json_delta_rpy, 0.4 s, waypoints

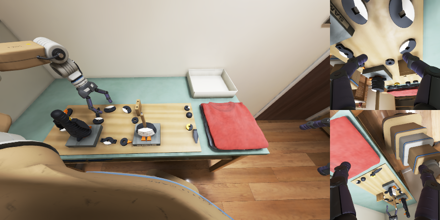R 333 -317 1065, -10 26 -96, -97 17 15, 126, tips 0 -74 146, 0 74 147. L 347 476 889, 0 -40 -92, 100 2 -1, 67, tips 0 42 146, 0 -41 146. Base. Head 20 52. Camera 92 27 1359, 58 21 -79, 34 -94 0

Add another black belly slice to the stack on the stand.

{"right": {"position": {"x": 0.1, "y": 0.1, "z": 0.0}, "rotation": {"roll": -0.1, "pitch": 0.0, "yaw": 0.0}}, "left": {"position": {"x": -24.0, "y": 80.7, "z": -14.9}, "rotation": {"roll": 0.3, "pitch": -0.2, "yaw": 37.7}, "index": {"index_x": 0.0, "index_y": -0.3, "index_z": 0.0}}, "base": {"forward": 0.1, "left": 0.0, "turn_left": 0.0}, "head": {"pan": -0.2, "tilt": 0.0}}
